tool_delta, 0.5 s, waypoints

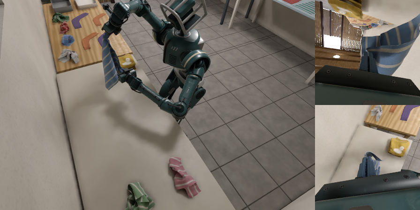R -279 569 969, -54 80 27, 48 3 88, 2. L -238 810 980, -58 13 81, -81 -1 -58, 2. Base. Camera 1879, 1 77 64, 100 -1 0

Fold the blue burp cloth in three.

R517505511499482510498 L491513471502521502503 B500500500
